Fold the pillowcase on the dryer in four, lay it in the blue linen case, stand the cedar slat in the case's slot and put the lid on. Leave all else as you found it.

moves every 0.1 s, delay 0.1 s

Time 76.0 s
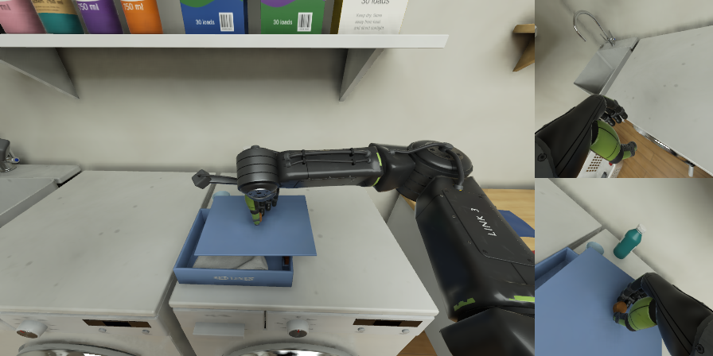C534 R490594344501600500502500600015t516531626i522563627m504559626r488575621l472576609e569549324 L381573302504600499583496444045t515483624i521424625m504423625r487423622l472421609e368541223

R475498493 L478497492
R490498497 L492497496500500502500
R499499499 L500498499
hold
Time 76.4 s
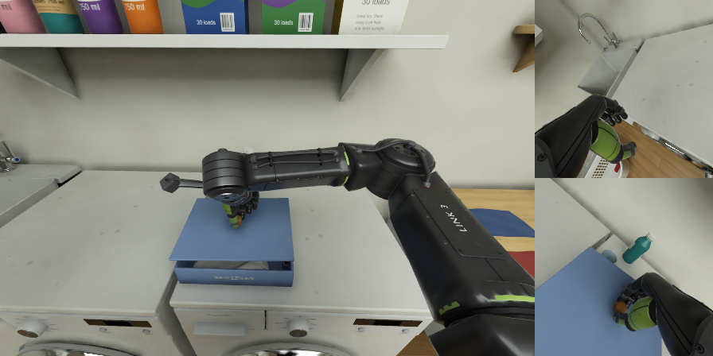C534 R480594342501600500502500600015t516531626i522563627m504559626r488575621l472576609e556549326 L373573299501600500582499442045t515483624i521424625m504423625r487423622l472421609e368545216

hold
hold
hold
R502498500 L502499499
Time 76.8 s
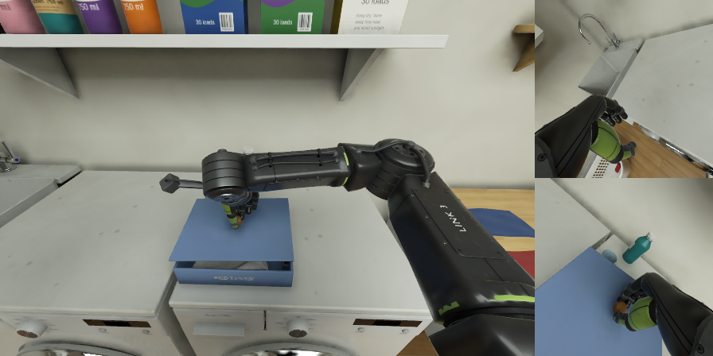C534 R480594342501600500502500600015t516531626i522563627m504559626r488575621l472576609e556549326 L372573299500600500582499442045t515483624i521424625m504423625r487423622l472421609e367545216

R503498500 L503498500
Re500495499 L503498500
Le500498499
hold
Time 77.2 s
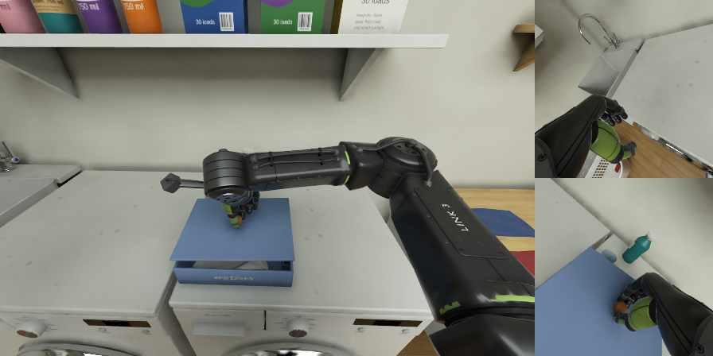C534 R480594342501600500502500600015t516531626i522563627m504559626r488575621l472576609e556548326 L373572299500600500582499443045t515483624i521424625m504423625r487423622l472421609e367545216

hold
R501500499
R502502499
R502503498
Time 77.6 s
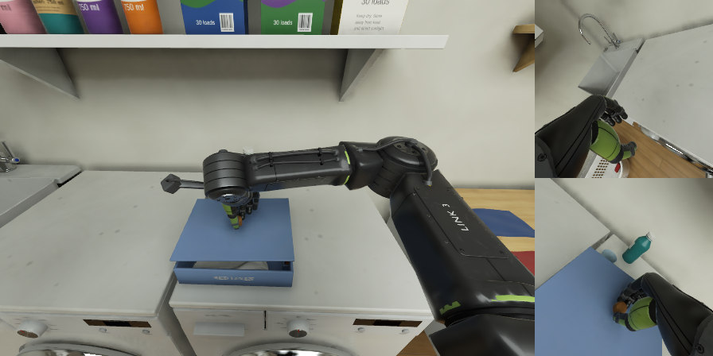C534 R480595342501600500502500600015t516531626i522563627m504559626r488575621l472576609e556548326 L373573299500600500582499443045t515483624i521424625m504423625r487423622l472421609e367545216

R502503498499501501500
R501503498
R501504499
R501504499500500501500
